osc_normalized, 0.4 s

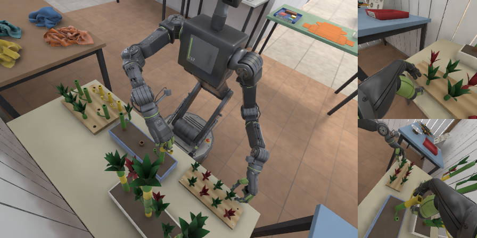R 513 148 237, 1 3 -100, 10 99 3, 26, tips 15 25 125, 24 66 125, 6 67 126, -10 43 56, -22 41 51. L 386 517 33, 55 -32 -77, -51 -86 -1, 28, tips 15 -25 125, 24 -68 125, 6 -68 125, -10 -41 66, -21 -39 60. Base. Camera 801 367 872, -53 -31 -79, -64 76 13

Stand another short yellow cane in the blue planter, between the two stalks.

[0.000, 0.000, 0.000, 0.000, 0.000, 0.000, 0.20, 0.000, -0.009, -0.001, -0.001, 0.017, -0.001, 0.000, 0.017, -0.001, 0.001, -0.002, 0.037, 0.001, -0.010, 0.030, 0.000, 0.000, 0.000, 0.000, 0.000, 0.000, 0.41, 0.000, 0.000, 0.000, 0.000, 0.000, 0.000, 0.000, 0.000, 0.000, 0.000, 0.000, 0.000, 0.000, 0.000, 0.000, 0.000, 0.000, 0.000]
